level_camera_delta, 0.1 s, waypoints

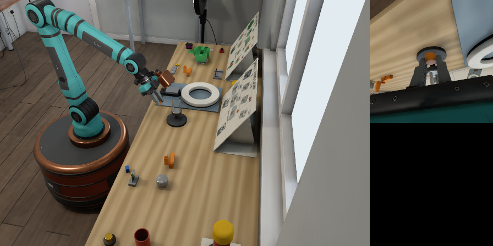R -129 949 1263, 48 84 -24, 44 1 90, 20. Camera 1029, 0 65 76, 100 0 0

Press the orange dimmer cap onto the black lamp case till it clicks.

R504500593501485500480
